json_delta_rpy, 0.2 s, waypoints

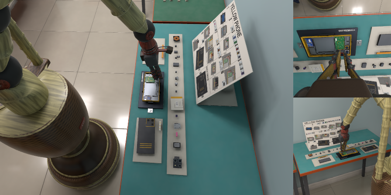R 529 279 59, 20 3 -98, -13 99 0, 11. Base. Camera 612 -294 835, -13 49 -86, 98 19 -3

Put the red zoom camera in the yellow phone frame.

{"arm": {"position": {"x": -0.3, "y": 0.6, "z": -0.9}, "rotation": {"roll": -0.1, "pitch": -0.2, "yaw": 0.0}, "grip": 0.05}}
